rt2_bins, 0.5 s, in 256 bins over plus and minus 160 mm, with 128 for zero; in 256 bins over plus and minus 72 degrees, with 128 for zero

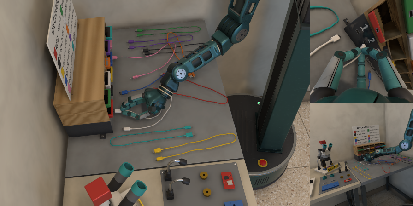R 528 330 40, 92 24 -30, 36 -82 45, 1, tips 0 -9 153, 8 5 153, -7 4 151. Base. Camera 245 1081 1058, 13 -61 -78, -99 -14 -6

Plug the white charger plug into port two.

0 130 129 128 128 130 129 255 128 128 128 128 128 128 128 128 128 128 128 128
